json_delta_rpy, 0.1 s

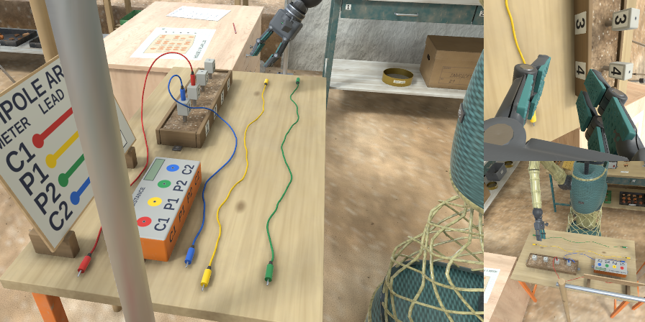R 757 -211 135, 52 22 -83, 85 -21 48, 45. Camera 436 1025 606, 25 -79 -56, -95 -30 0

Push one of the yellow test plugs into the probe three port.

{"arm": {"position": {"x": -6.1, "y": -20.9, "z": -6.9}, "rotation": {"roll": -4.2, "pitch": 3.2, "yaw": 3.5}}}
